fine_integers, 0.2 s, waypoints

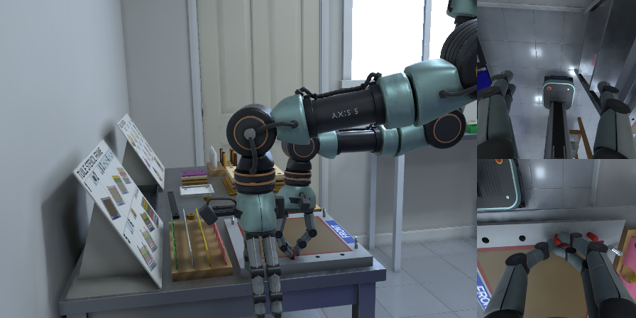R 483 -256 46, 9 7 -99, 100 2 9, 0, tips 0 -8 145, 12 10 147, -12 2 144. L 619 53 128, 0 0 -100, 0 -100 0, 126, tips 0 75 145, 12 -74 147, -12 -74 147. Base. Camera 731 687 450, -14 -97 -20, -99 15 -3
48288,-25642,4610,21770,22319,1783,0,0,-835,14491,1152,1021,14684,-1152,216,14407,61943,5294,12840,-31399,-14,33,12610,0,7513,14545,1151,-7409,14653,-1152,-7409,14653,0,0,0

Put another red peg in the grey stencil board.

48291,-25575,4296,21767,22311,1795,0,0,-129,14189,1151,-219,14129,-1152,150,14363,61960,5283,12820,-31399,-11,53,12610,0,7515,14544,1151,-7410,14652,-1152,-7410,14652,3,-22,-1
